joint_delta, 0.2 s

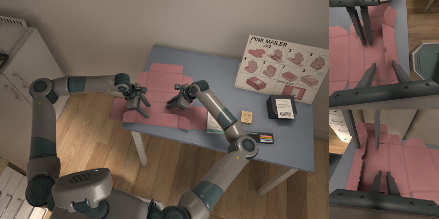R joints 78 34 -75 85 -77 70 -43, 686 -74 19, 2 58 -81, 100 -1 1, 19. L joints 97 30 -96 103 -81 65 -11, 610 27 45, 6 -36 -93, -99 -14 -1, 60. Torso joints 507. Base. Camera -22 -260 1207, 49 15 -86, 24 -97 -3

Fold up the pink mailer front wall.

R494496494498496501499501 L539491484582443515597480 T499 B500500500
